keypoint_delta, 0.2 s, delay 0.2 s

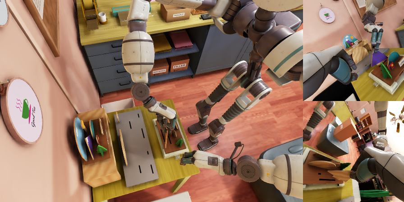R 90 899 393, 8 87 -49, 97 -19 -18, 0, tips 21 48 153, 25 68 155, 9 55 79. L 180 892 239, -45 88 15, 88 46 -9, 13, tips 21 -41 153, 30 -74 155, 6 -75 154. Base. Camera 1039, 1 85 53, 100 -1 0

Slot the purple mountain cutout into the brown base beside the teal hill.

R504508491536500505536500517t502512496i502487495m500500500 L500500500504503500496498501t500500500i500500500m500501500 B500500500
